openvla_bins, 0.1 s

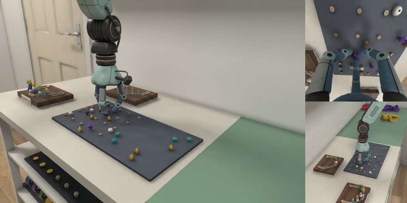R -145 28 701, -3 93 35, -92 11 -36, 23, tips 0 -19 147, 17 10 146, -17 10 146. Base. Camera 303, 4 -94 -35

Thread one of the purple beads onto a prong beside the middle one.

128 128 128 128 128 128 38 128 130 128 127 127 128 129 127 128 128 128 128
